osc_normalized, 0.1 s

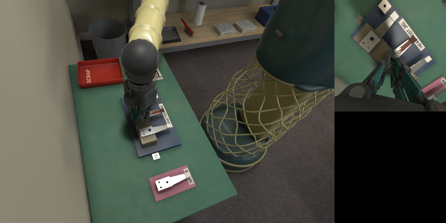R 811 175 73, 0 0 -100, -56 83 0, 14. Camera 891 522 605, -26 -52 -81, -95 30 11

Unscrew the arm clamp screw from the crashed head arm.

[0.009, -0.021, 0.000, 0.000, 0.000, -0.305, 0.76]
